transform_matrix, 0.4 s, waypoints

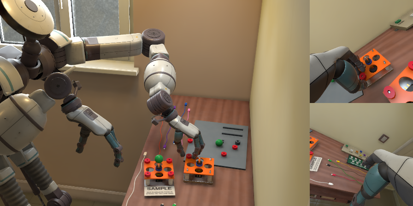R 618 -330 319, 0 0 -100, 100 0 0, 119, tips 21 -14 152, 30 130 154, 6 130 155. L 764 143 74, 9 0 -100, -98 -16 -9, 28, tips 22 -33 154, 34 -82 155, 9 -82 154. Base. Camera 1216 -1279 1059, -35 82 -45, 92 40 1
right matrix: 0.001 1.000 0.001 0.618 1.000 -0.001 -0.002 -0.330 -0.002 0.001 -1.000 0.319; gripper: 0.119; thumb: 0.021 -0.014 0.152; index: 0.030 0.130 0.154; middle: 0.006 0.130 0.155
left matrix: 0.163 -0.983 0.090 0.764 -0.987 -0.164 0.000 0.143 0.014 -0.088 -0.996 0.074; gripper: 0.028; thumb: 0.022 -0.033 0.154; index: 0.034 -0.082 0.155; middle: 0.009 -0.082 0.154
base: 0.000 0.000 0.000

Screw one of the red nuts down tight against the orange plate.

right matrix: 0.001 1.000 0.000 0.618 1.000 -0.001 0.000 -0.331 0.000 0.000 -1.000 0.319
left matrix: 0.892 -0.452 0.003 0.767 -0.452 -0.892 0.012 0.138 -0.003 -0.012 -1.000 0.072; thumb: 0.022 -0.034 0.154
